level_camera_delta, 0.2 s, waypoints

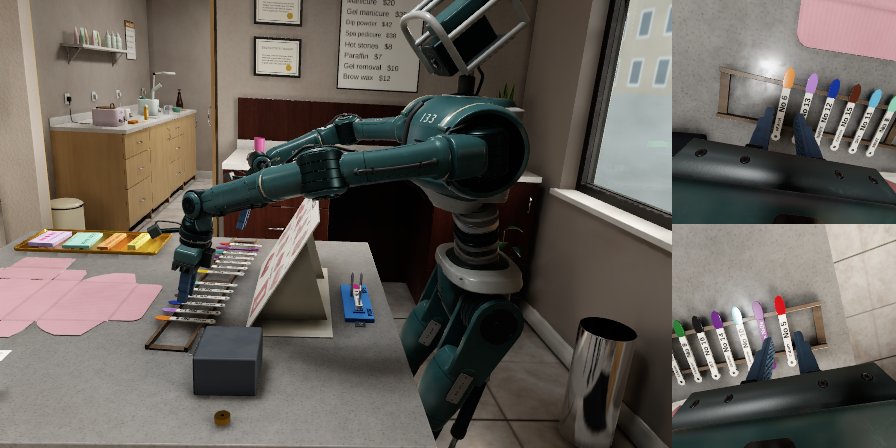R -277 463 1563, -26 96 1, 5 0 100, 28. L -305 470 1030, -19 98 2, 6 -1 100, 28. Base. Camera 547, 1 28 96, 100 -5 0

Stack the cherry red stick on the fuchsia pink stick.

R500505499500500500500 L500500500 B500500500
